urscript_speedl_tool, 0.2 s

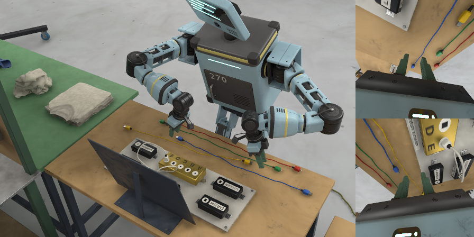R -114 1283 1485, -26 95 16, -65 -5 -76, 32. L 262 1283 1256, 26 95 -20, 40 8 91, 32. Base. Camera 1419, -5 63 78, 100 8 0

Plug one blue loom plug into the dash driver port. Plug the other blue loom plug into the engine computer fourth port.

speedl(in_tool([-0.013, -0.123, 0.042, 0.01, -0.62, -0.08]), a=5) # right
rq_move(181) # right
speedl(in_tool([-0.207, 0.023, 0.102, -0.02, -0.55, 0.18]), a=5) # left
rq_move(182) # left
set_base([0.000, 0.000, 0.00])
